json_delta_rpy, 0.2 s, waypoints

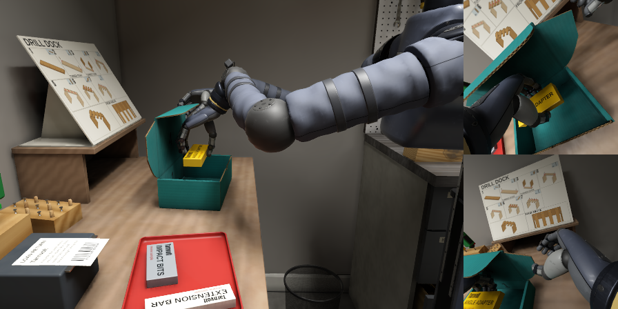R 688 -212 176, 21 80 -56, 98 -16 13, 31, tips 15 24 124, 21 70 125, 4 70 125, -12 70 122, -28 72 109. L 604 -41 93, 0 0 -100, -100 -8 0, 43, tips 15 -19 124, 21 -77 125, 4 -78 125, -12 -78 122, -27 -75 109. Base. Camera 333 835 339, 19 -94 -27, -98 -20 0

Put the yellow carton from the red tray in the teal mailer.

{"right": {"position": {"x": -0.2, "y": 0.2, "z": 0.2}, "thumb": {"thumb_x": 0.1, "thumb_y": 0.1, "thumb_z": 0.0}, "index": {"index_x": 0.0, "index_y": 0.1, "index_z": 0.0}, "middle": {"middle_x": 0.0, "middle_y": 0.1, "middle_z": 0.0}, "ring": {"ring_x": 0.0, "ring_y": 0.1, "ring_z": 0.0}, "little": {"little_x": 0.0, "little_y": -0.2, "little_z": 0.0}}, "left": {"position": {"x": 0.2, "y": -0.1, "z": -21.2}, "rotation": {"roll": 0.0, "pitch": 0.0, "yaw": -0.1}, "grip": 0.30, "thumb": {"thumb_x": 0.9, "thumb_y": -12.0, "thumb_z": -2.2}, "index": {"index_x": -0.2, "index_y": 8.6, "index_z": -1.1}, "middle": {"middle_x": 0.1, "middle_y": 3.0, "middle_z": -0.6}, "ring": {"ring_x": 0.2, "ring_y": 1.8, "ring_z": -0.2}, "little": {"little_x": -0.1, "little_y": 0.2, "little_z": 0.0}}}
